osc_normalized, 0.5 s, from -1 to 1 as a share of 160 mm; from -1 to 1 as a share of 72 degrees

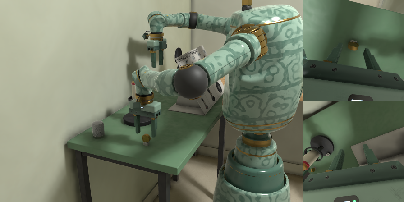R 487 -139 220, 0 1 -100, -34 -94 -1, 53. L 425 300 55, 1 -1 -100, 97 -25 1, 60. Base. Camera 124 1264 528, 26 -91 -33, -96 -26 -3

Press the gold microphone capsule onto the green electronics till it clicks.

[0.000, 0.000, 0.000, 0.000, 0.000, 0.000, 0.04, -0.002, 0.001, -0.165, 0.000, 0.000, -0.005, -0.09, 0.000, 0.000, 0.000]
